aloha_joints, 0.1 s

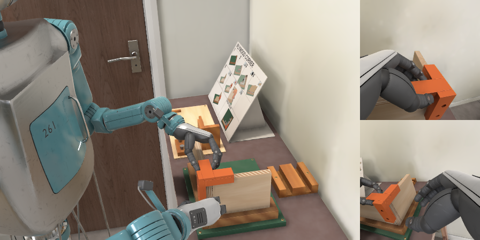R joints 26 35 -31 102 78 -49 26, 455 -74 208, -23 79 -57, 96 29 0, 34, tips 15 22 125, 21 71 125, 4 71 125. L joints -3 13 -9 120 28 -52 49, 448 117 172, 24 -76 -61, -95 -31 0, 25, tips 16 -27 124, 22 -66 125, 4 -67 125. Torso joints 405. Base. Camera 573 -737 816, -18 85 -50, 98 17 -8
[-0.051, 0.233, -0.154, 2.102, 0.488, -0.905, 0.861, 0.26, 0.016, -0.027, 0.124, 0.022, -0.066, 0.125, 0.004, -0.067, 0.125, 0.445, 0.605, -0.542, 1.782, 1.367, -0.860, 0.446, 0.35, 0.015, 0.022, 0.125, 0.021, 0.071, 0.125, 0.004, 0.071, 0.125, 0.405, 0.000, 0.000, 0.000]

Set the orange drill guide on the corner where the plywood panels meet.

[-0.058, 0.235, -0.156, 2.086, 0.498, -0.880, 0.851, 0.10, 0.020, -0.058, 0.112, 0.021, -0.045, 0.117, 0.004, -0.056, 0.121, 0.445, 0.605, -0.542, 1.782, 1.367, -0.860, 0.445, 0.35, 0.015, 0.022, 0.124, 0.021, 0.071, 0.125, 0.004, 0.071, 0.126, 0.405, 0.000, 0.000, 0.000]
